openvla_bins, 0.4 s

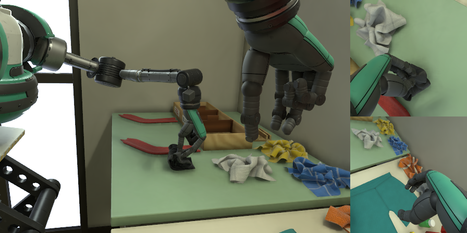R 117 12 354, -5 96 26, 78 -13 62, 49, tips 15 15 125, 23 79 126, 6 79 126, -10 40 66, -22 39 59. L 15 104 849, -57 78 25, -82 -57 -9, 0, tips 21 -48 122, 31 -57 126, 6 -49 123, -10 -43 56, -22 -42 51. Base. Camera 377, 4 -96 -26

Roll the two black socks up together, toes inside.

128 128 128 128 128 128 131 128 128 128 128 128 128 128 128 128 128 128 128 128 128 128 138 129 127 131 120 158 0 128 128 128 128 128 128 128 129 128 128 128 128 128 128 128 128 128 128
